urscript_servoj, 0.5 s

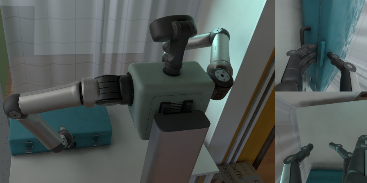R joints 105 31 -127 96 -67 1 -28, 565 -258 279, 8 -18 -98, -100 -1 -8, 43, tips 0 -31 145, 23 100 131, 0 30 147, -23 101 130. L joints 41 77 -124 115 48 -31 -110, 369 394 124, 73 0 -68, 68 1 73, 30, tips 0 26 146, 23 -21 146, 0 -21 146, -23 -21 147. Torso joints 921. Base. Camera -788 444 1320, 75 -29 -59, -26 -96 13
servoj([1.8295, 0.5449, -2.2111, 1.6694, -1.1708, 0.0119, -0.4879]) # right
rq_move(167) # right
set_thumb([0.000, -0.031, 0.145]) # right
set_index([0.023, 0.100, 0.131]) # right
set_middle([0.000, 0.030, 0.147]) # right
set_ring([-0.023, 0.101, 0.130]) # right
servoj([0.7083, 1.3408, -2.1690, 2.0033, 0.8418, -0.5424, -1.9186]) # left
rq_move(194) # left
set_thumb([0.000, 0.026, 0.146]) # left
set_index([0.023, -0.021, 0.146]) # left
set_middle([0.000, -0.021, 0.146]) # left
set_ring([-0.023, -0.021, 0.147]) # left
set_torso([0.921])
set_base([0.000, 0.000, 0.0000])

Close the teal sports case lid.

rq_move(166) # right
set_thumb([0.000, -0.032, 0.145]) # right
set_index([0.023, 0.103, 0.129]) # right
set_ring([-0.023, 0.102, 0.130]) # right
servoj([0.6919, 1.3463, -2.1772, 2.0119, 0.8647, -0.5372, -1.9350]) # left
rq_move(231) # left
set_thumb([0.000, 0.018, 0.143]) # left
set_index([0.023, -0.021, 0.147]) # left
set_base([0.000, 0.000, 0.0004])
